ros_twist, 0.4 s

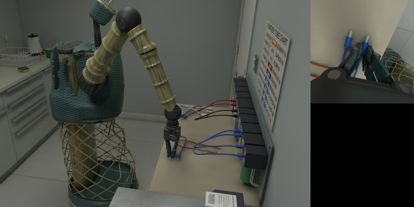R 577 -455 849, 0 -1 -100, -100 8 -1, 13. Base. Camera 679 -1683 1688, -14 90 -41, 99 16 0

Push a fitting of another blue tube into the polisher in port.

twist: {linear: {x: 0.014, y: 0.052, z: 0.116}, angular: {x: 0.00, y: 0.00, z: 0.00}}
gripper: {position: 0.000}
cmd_vel: {linear: {x: 0.000, y: 0.000}, angular: {z: 0.000}}
